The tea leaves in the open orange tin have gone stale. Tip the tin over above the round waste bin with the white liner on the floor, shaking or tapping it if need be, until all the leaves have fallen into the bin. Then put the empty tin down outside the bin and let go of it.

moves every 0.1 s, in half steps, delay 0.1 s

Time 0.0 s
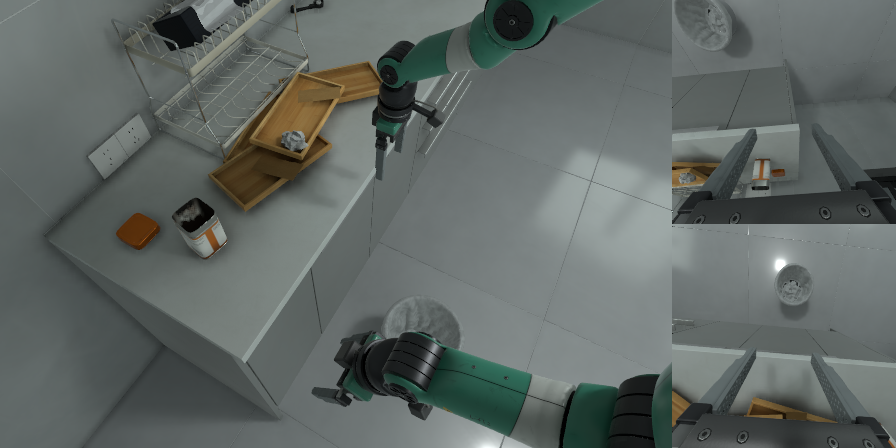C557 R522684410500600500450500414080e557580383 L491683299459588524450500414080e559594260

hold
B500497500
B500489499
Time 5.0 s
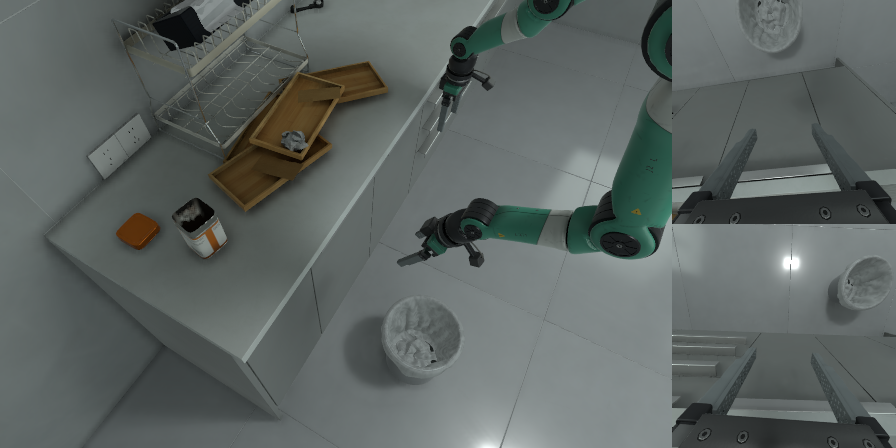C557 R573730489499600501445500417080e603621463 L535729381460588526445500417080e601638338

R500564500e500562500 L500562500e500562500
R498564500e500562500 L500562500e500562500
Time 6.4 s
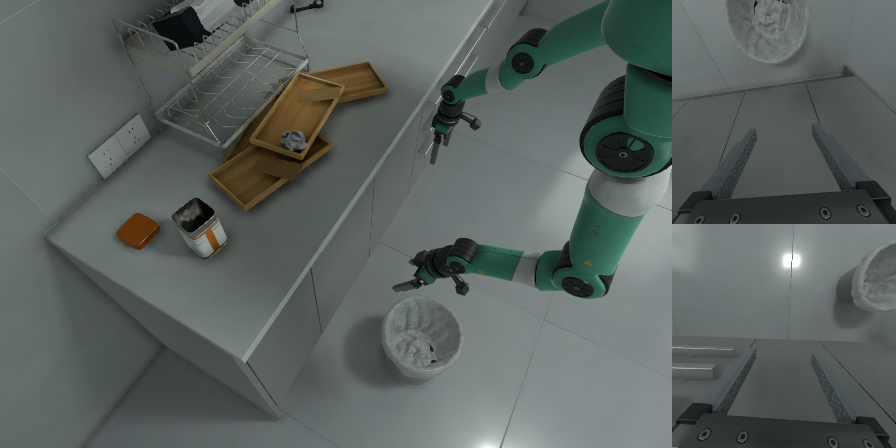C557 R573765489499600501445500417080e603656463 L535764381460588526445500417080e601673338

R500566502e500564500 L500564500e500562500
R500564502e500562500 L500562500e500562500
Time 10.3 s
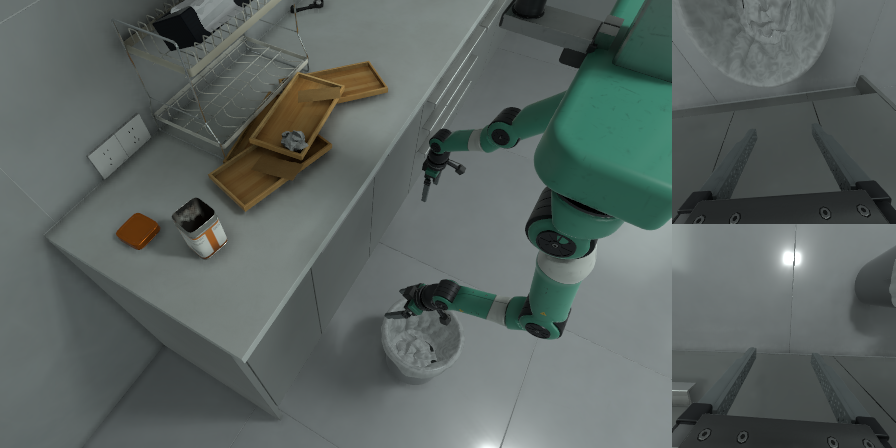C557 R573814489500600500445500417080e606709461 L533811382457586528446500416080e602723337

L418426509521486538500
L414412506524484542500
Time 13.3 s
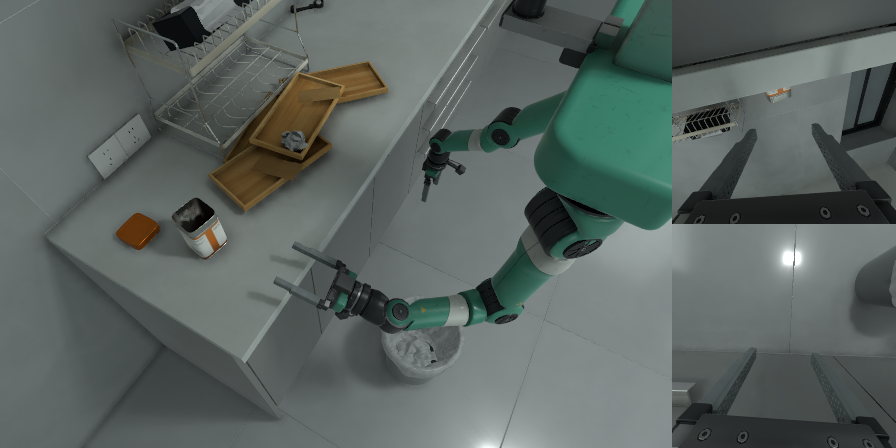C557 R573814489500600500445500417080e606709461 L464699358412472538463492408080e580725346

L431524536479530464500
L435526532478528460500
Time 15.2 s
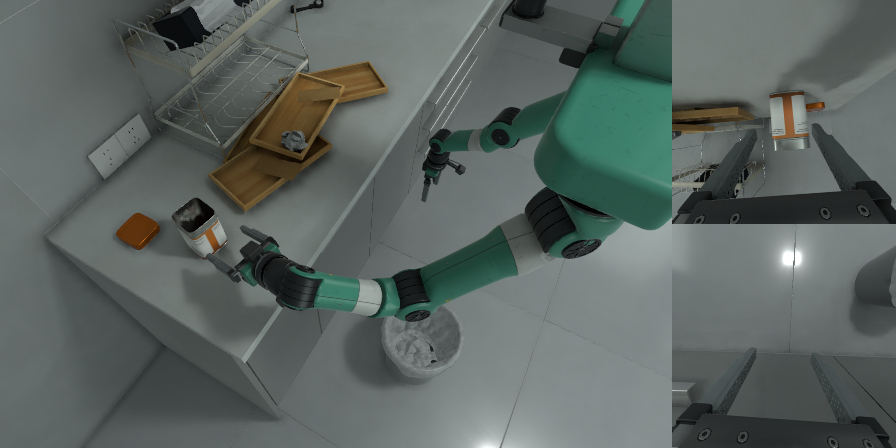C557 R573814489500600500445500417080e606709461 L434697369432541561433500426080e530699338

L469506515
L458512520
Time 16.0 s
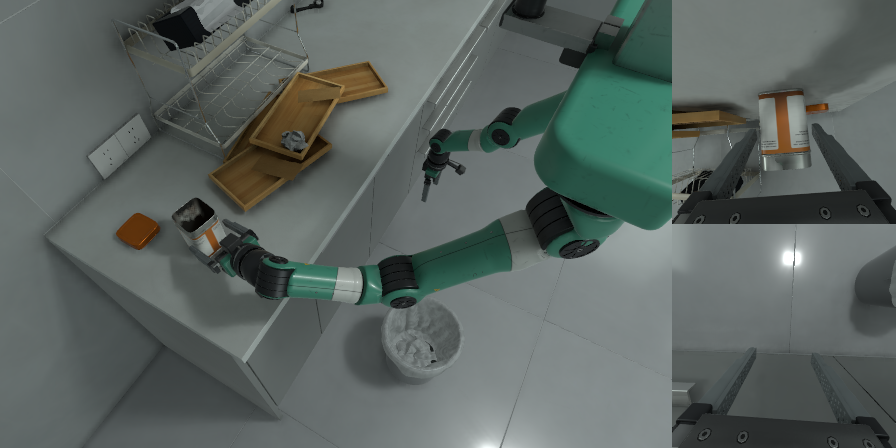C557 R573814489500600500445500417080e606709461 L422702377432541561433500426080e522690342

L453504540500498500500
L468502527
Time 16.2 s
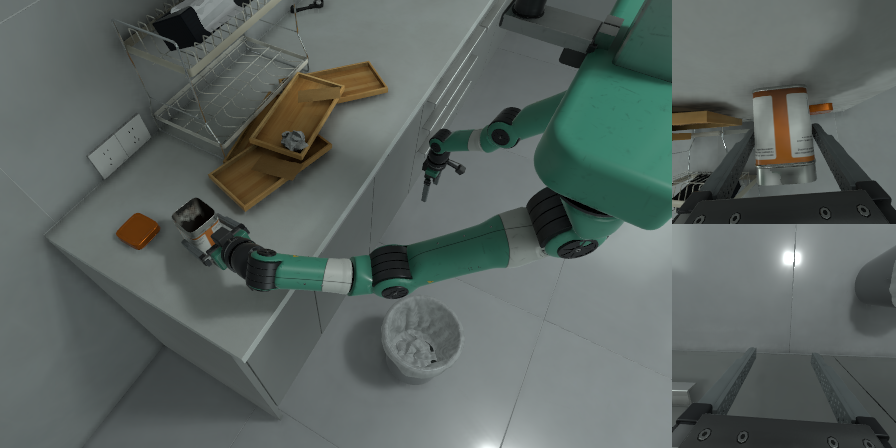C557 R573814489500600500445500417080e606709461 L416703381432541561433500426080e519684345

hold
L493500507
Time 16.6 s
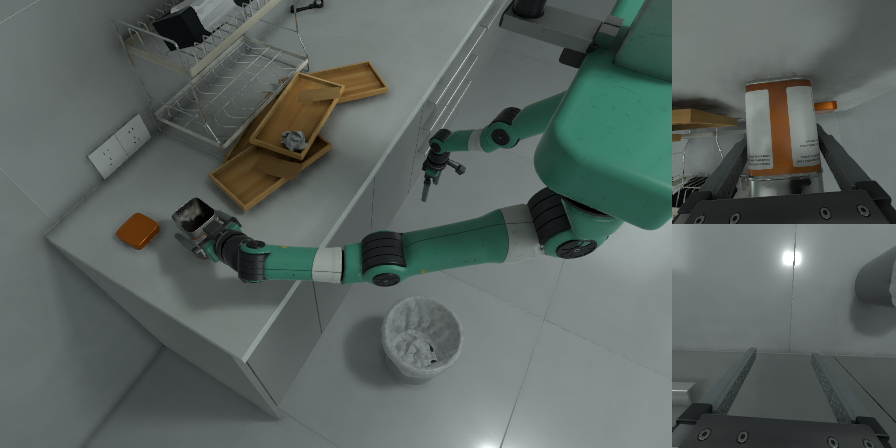C557 R573814489500600500445500417080e606709461 L413703385432541561433500426080e515677347

hold
L500500500500500500460
L500500500500500500460
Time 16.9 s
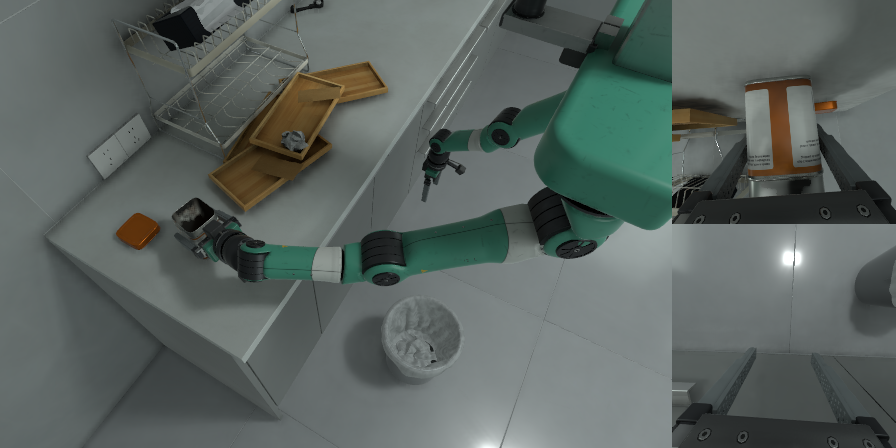C557 R573814489500600500445500417080e606709461 L412703385432541561433500426080e515677347

L500500500500500500460
L500500500500500500490
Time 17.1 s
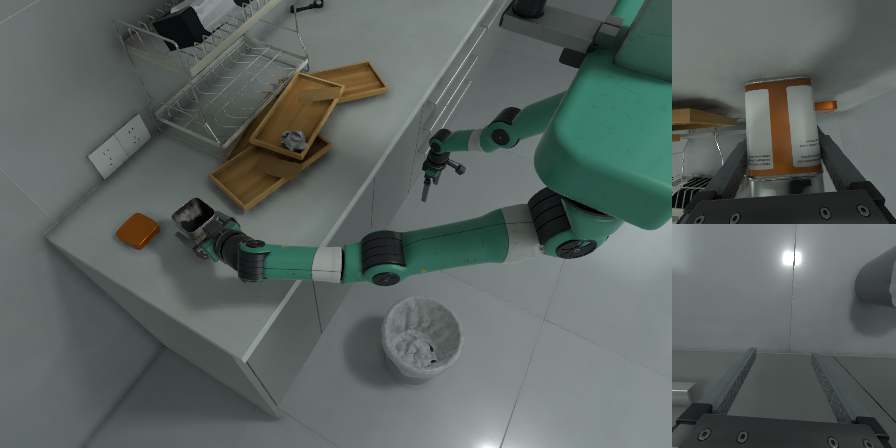C557 R573814489500600500445500417080e606709461 L412703385432541561433500426074e515677347

L500498500500500500490
L500492496500500500490
L503484490
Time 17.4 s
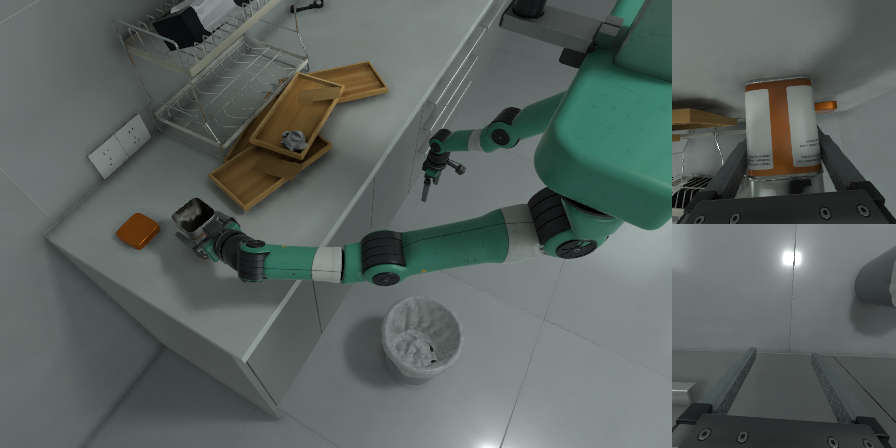C557 R573814489500600500445500417080e606709461 L412703385432541561433500426073e515677347

L509472469
L518468448
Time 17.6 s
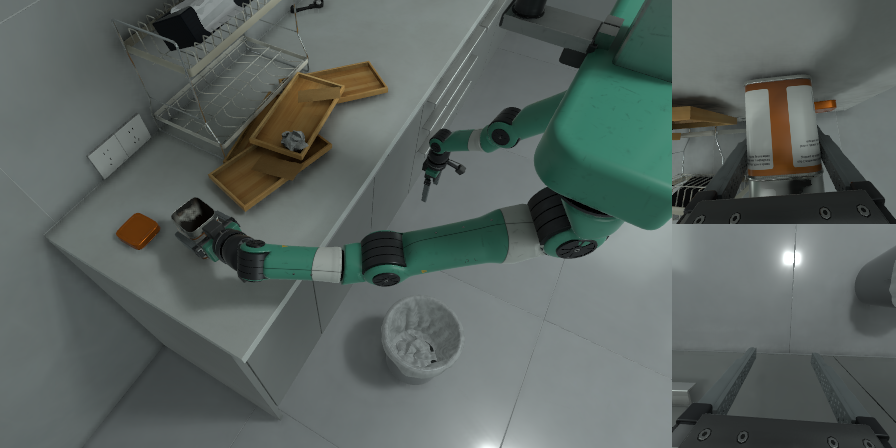C557 R573814489500600500445500417080e606709461 L413702384432541561433500426073e515677347

L535468419
L551474397
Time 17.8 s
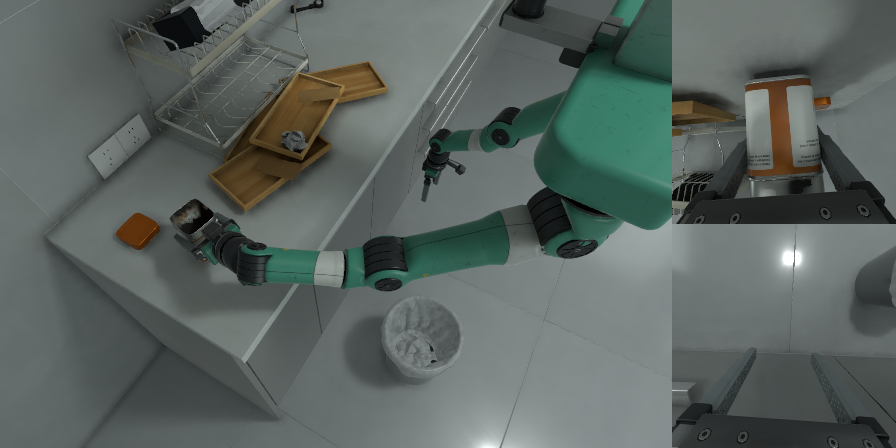C557 R573814489500600500445500417080e606709461 L414699380432541561433500425073e516679345

L568480384
L582488382
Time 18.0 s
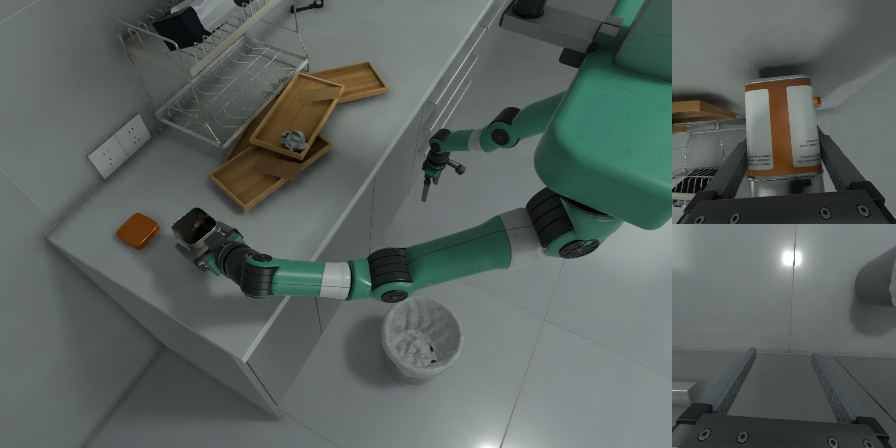C557 R573814489500600500445500417080e606709461 L418697372432541561434500425074e518683341

L596492387
L607496394
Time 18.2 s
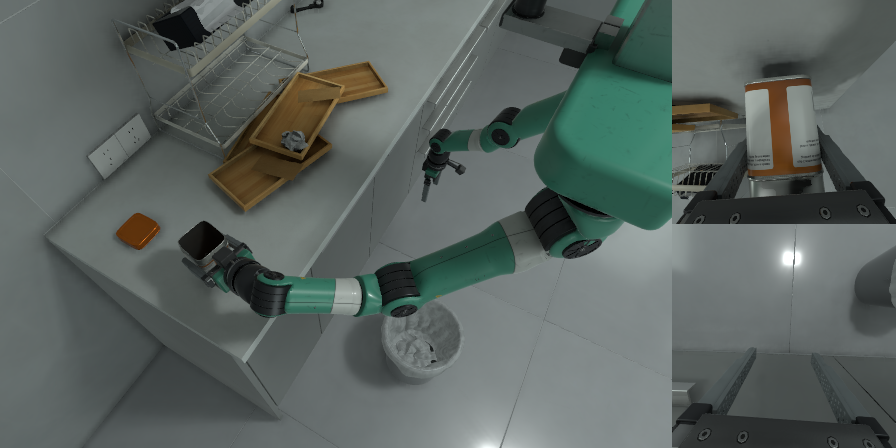C557 R573814489500600500445500417080e606709461 L424696363432541561434500425074e522688336

L616500403
L625504413
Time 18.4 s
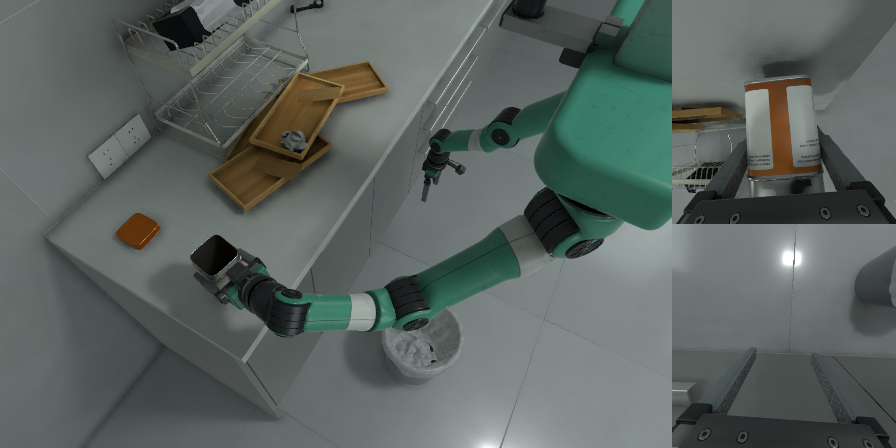C557 R573814489500600500445500417080e606709461 L432695354431541560434500425074e526693332

L630508424500498500500
L635514434500496500500
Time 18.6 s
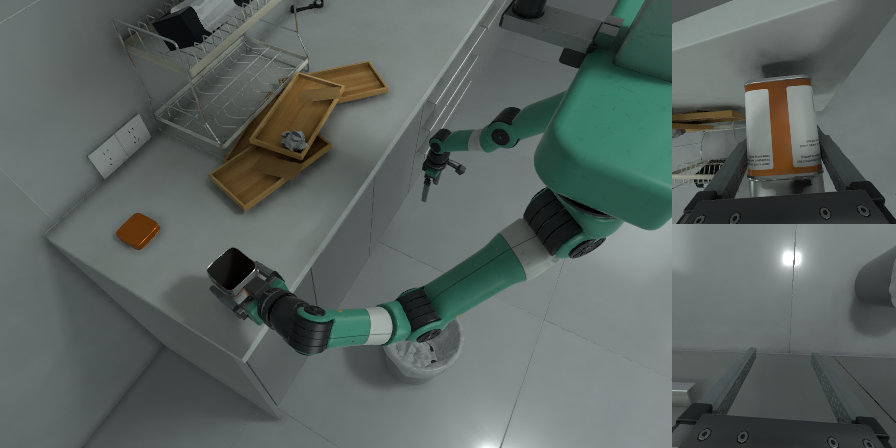C557 R573814489500600500445500417080e606709461 L442696347431541560434500425074e532699328

L638522446500494500500
L641532455500490500500
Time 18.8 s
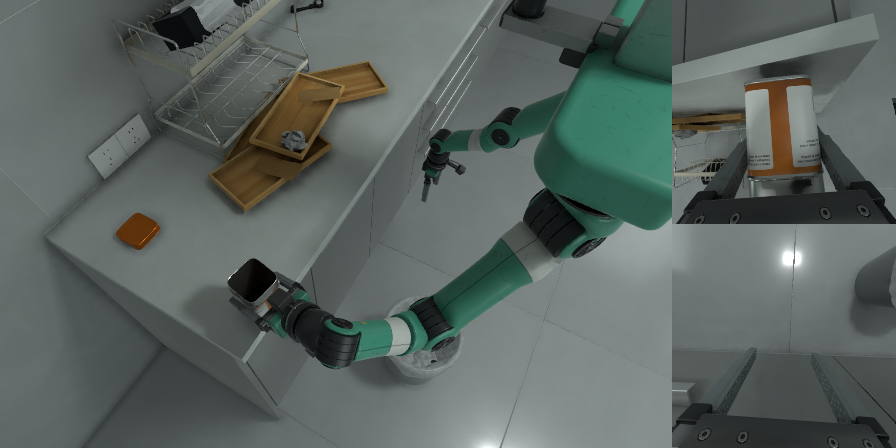C557 R573814489500600500445500417080e606709461 L452697342430541559435499424074e538704326

L638546466500484500500
L630562472500476500500
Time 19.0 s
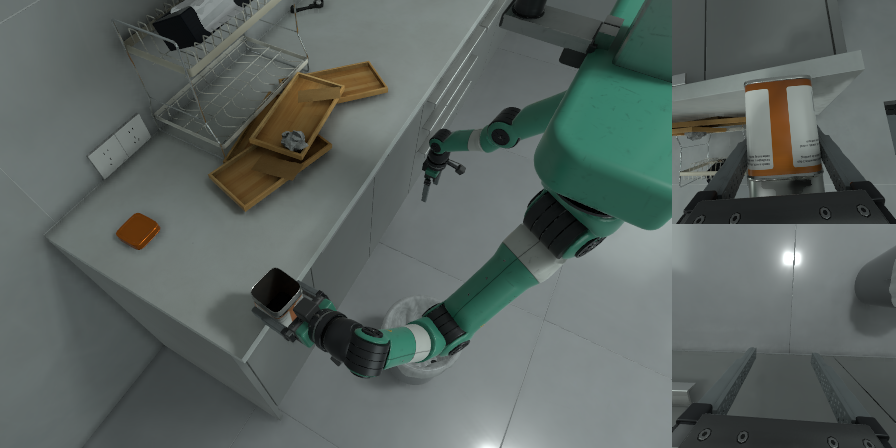C557 R573814489500600500445500417080e606709461 L463699338428541557437499422074e546710325

L604584475500468500500
L576604471498460500500
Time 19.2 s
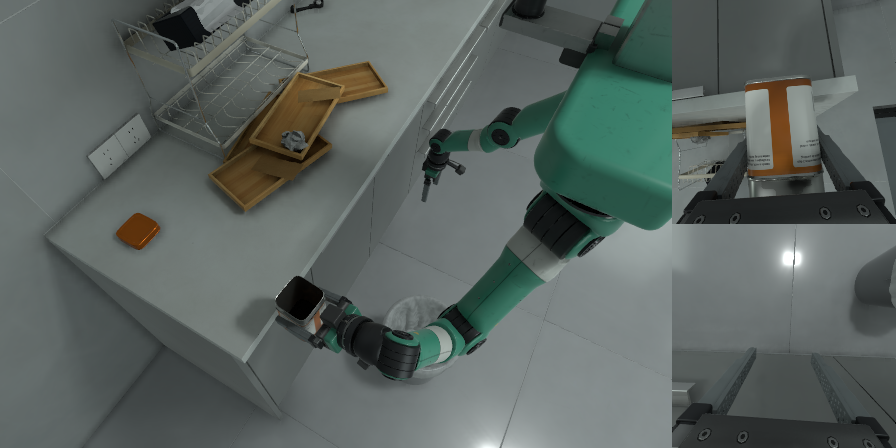C557 R573814489500600500445500417080e606709461 L473704336425541552443499418074e555716327

L539622464494462503500
L512634457488466505500
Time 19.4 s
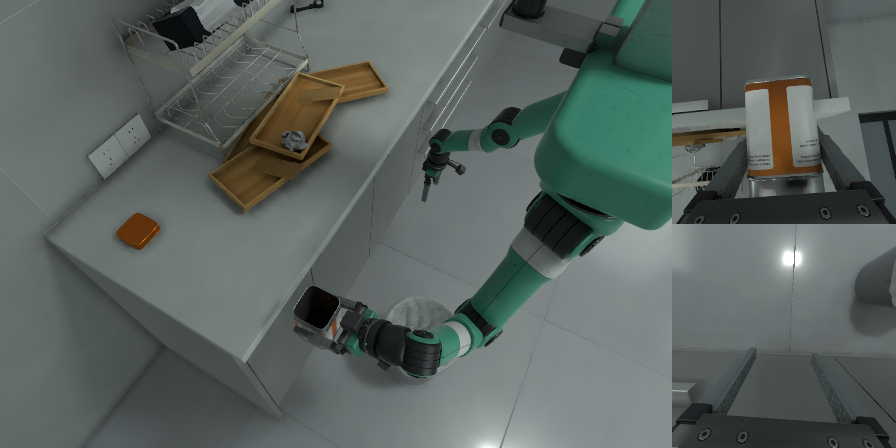C557 R573814489500600500445500417080e606709461 L479712333420540544452499412074e566721332

L498644454482472506500
L496648456478476506500
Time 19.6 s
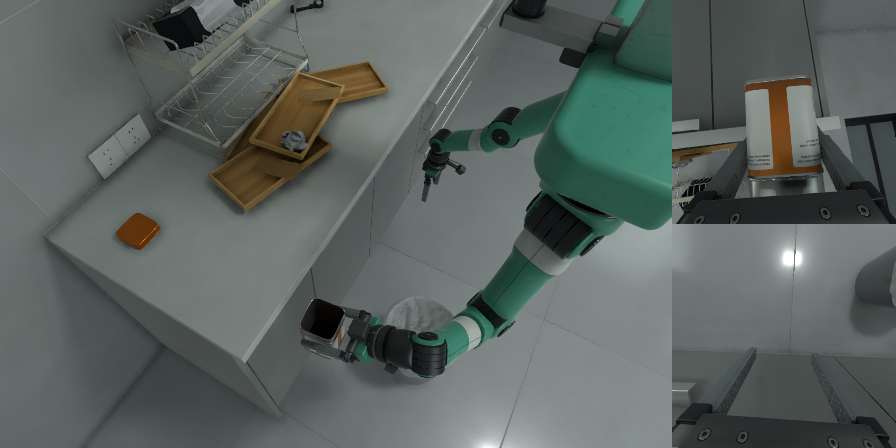C557 R573814489500600500445500417080e606709461 L479722330416540535460496409074e574724338

L501650464478480504500
L509652471476482504500
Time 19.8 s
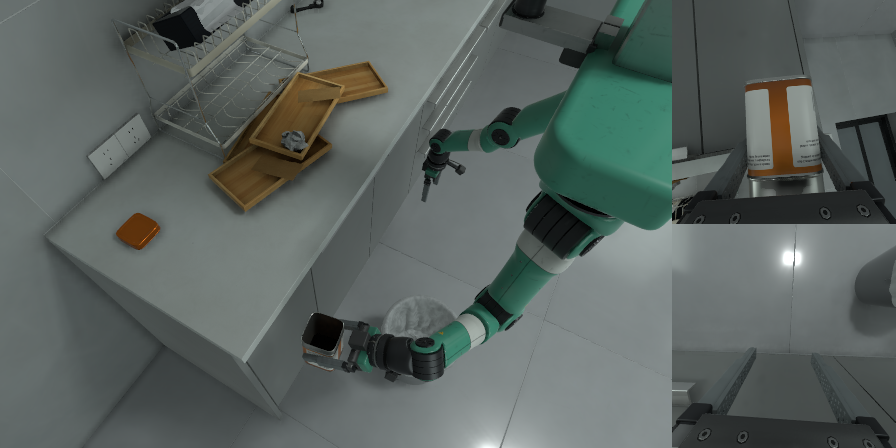C557 R573814489500600500445500417080e606709461 L479734327413540528466490407074e579725342

L518652478476484504500
L529650485476484502500
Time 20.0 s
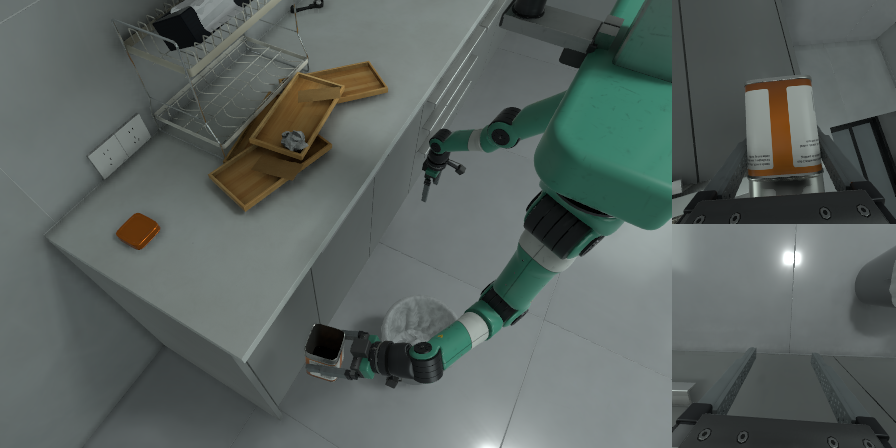C557 R573814489500600500445500417080e606709461 L479745325411540522470484406074e583725345

L539648492476486502500
L550642500476486500500
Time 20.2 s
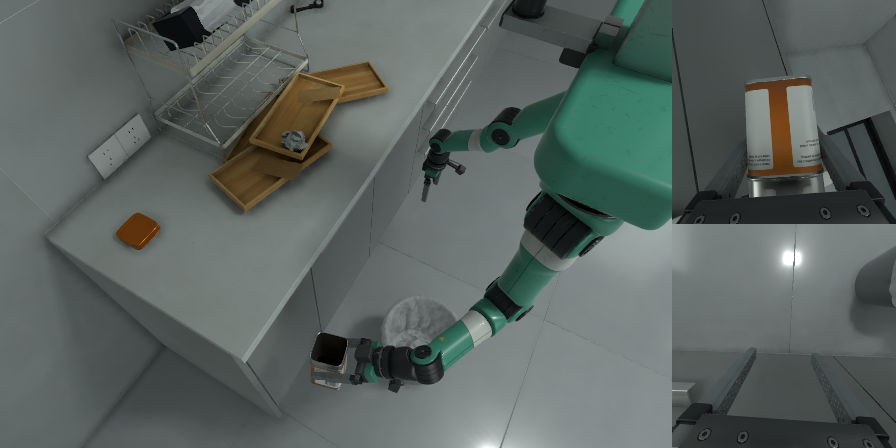C557 R573814489500600500445500417080e606709461 L481757323410540515474478406074e586725347

L559634507478488500500
L563622510478490500500
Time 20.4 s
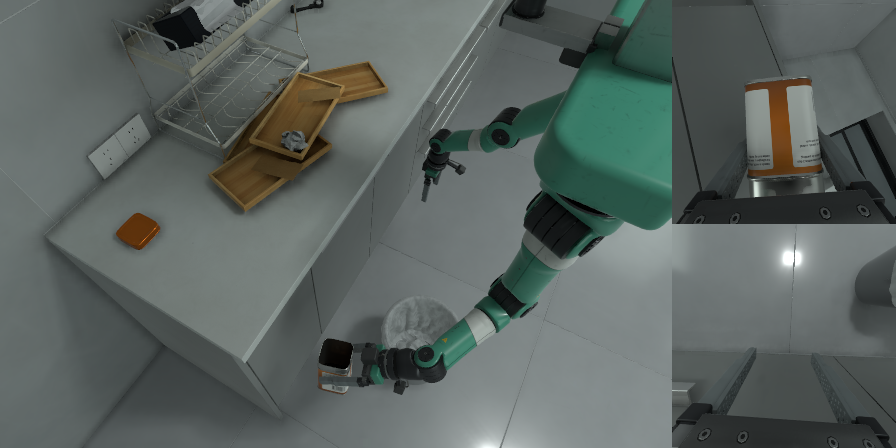C557 R573814489500600500445500417080e606709461 L485768324409540510477472407074e589725349

L566608514480490500500
L566596516482492498500
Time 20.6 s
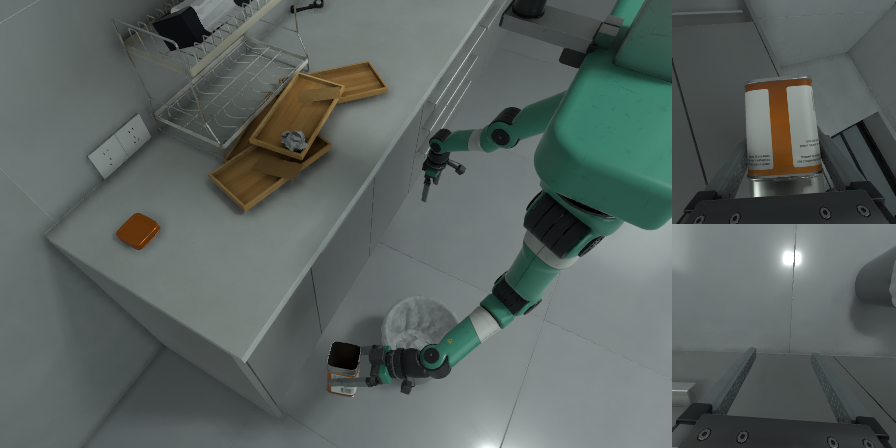C557 R573814489500600500445500417080e606709461 L490777325409540505480466408074e591725351

L568584518482492498500
L568576520484494497500
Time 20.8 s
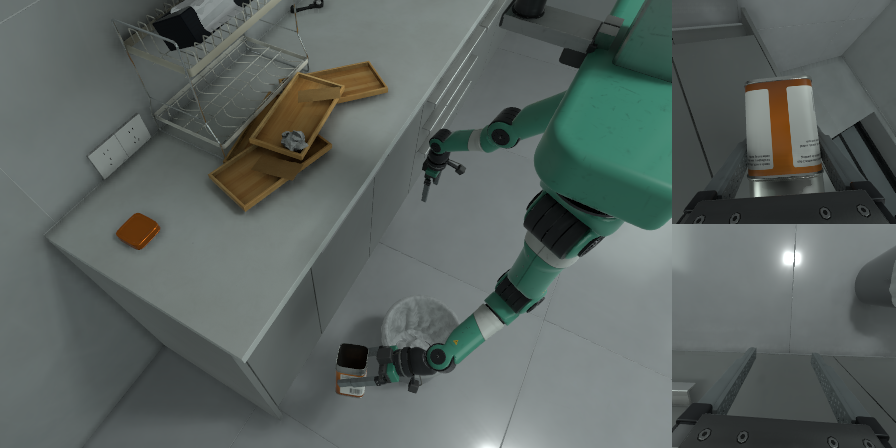C557 R573814489500600500445500417080e606709461 L495784326409541501482462409074e593725352

L570568522484494497500
L572562524484494497500
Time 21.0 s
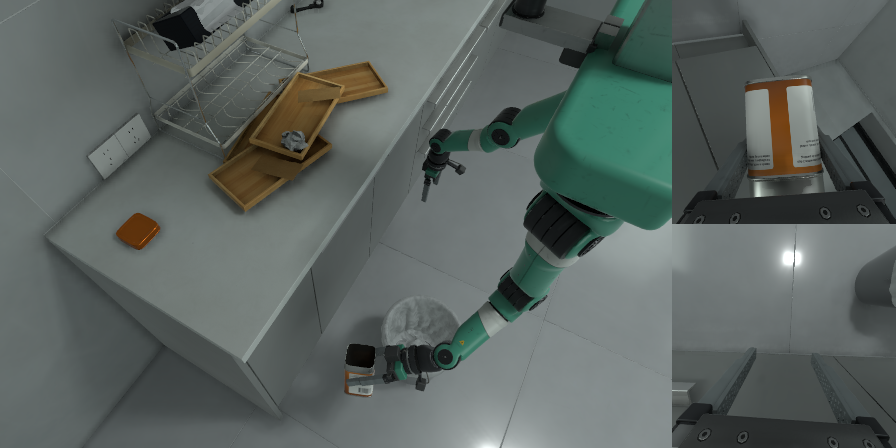C557 R573814489500600500445500417080e606709461 L500790327409541498483458411074e595724353

L579558527484494497500
L585556529484494497500
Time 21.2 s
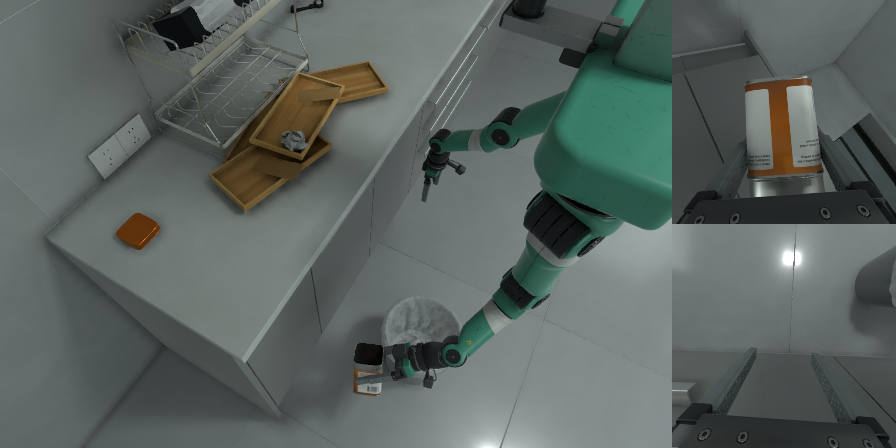C557 R573814489500600500445500417080e606709461 L506795329409541495484455412074e596724354

L597556532482494498500
L607552535480494496500
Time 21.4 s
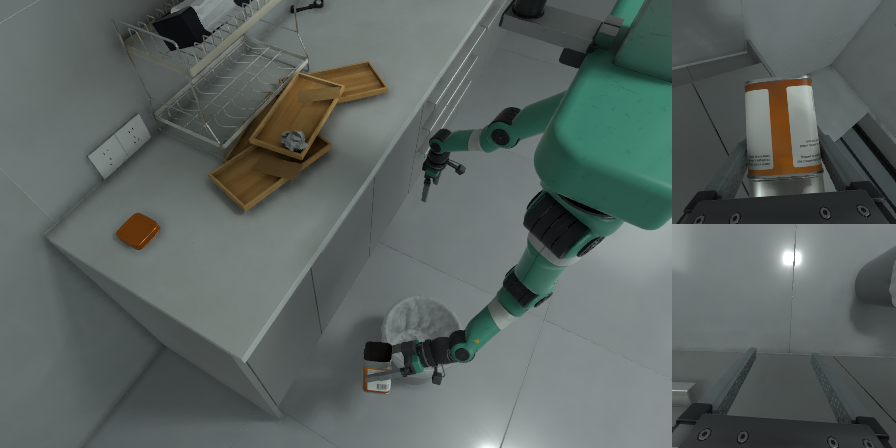C557 R573814489500600500445500417080e606709461 L511798331409542492485452413074e598724355

L620546542480494496500
L628540543478492496500
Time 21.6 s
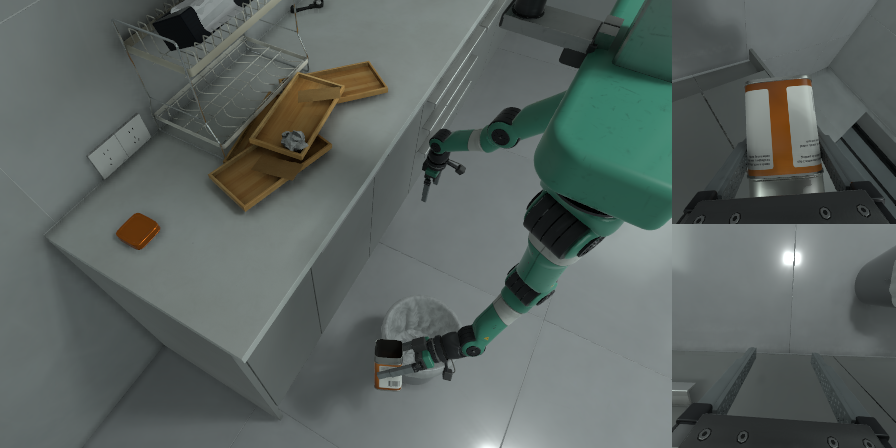C557 R573814489500600500445500417080e606709461 L521804335410542488486447416074e599724356

L628528541480494496500
L618518536480494496500
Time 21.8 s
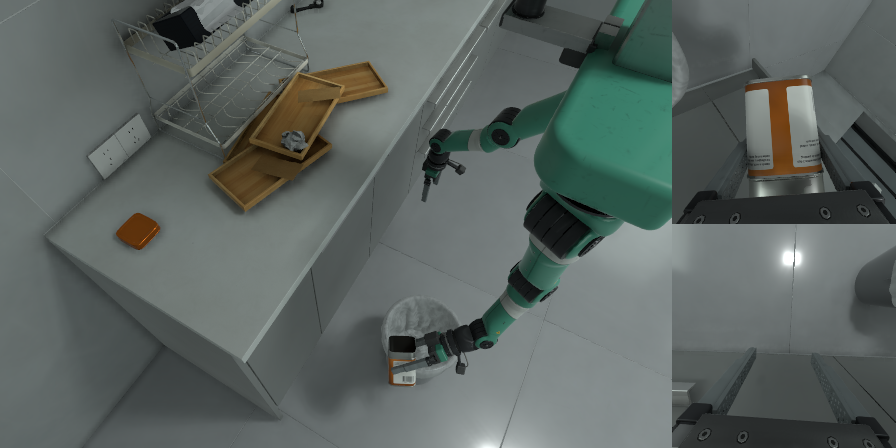C557 R573814489500600500445500417080e606709461 L531807338411542484487443419074e601723357

L593510526484496495500
L566506516
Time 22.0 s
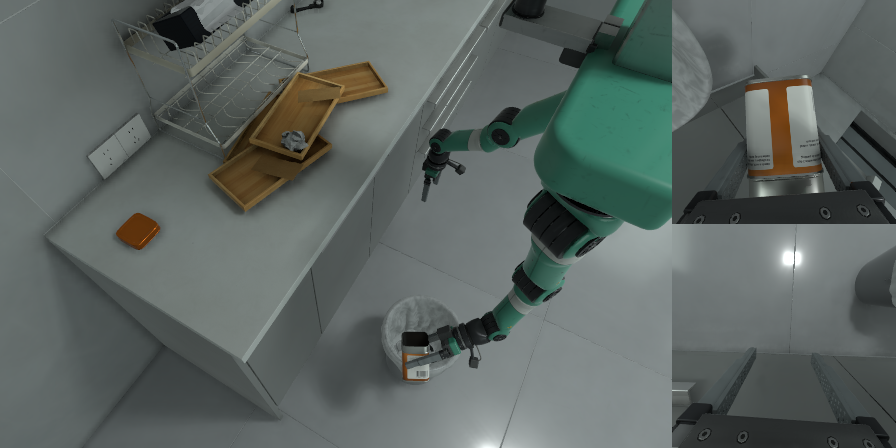C557 R573814489500600500445500417080e606709461 L540808341411542481488439422074e603723357

L535502511494498499500
hold
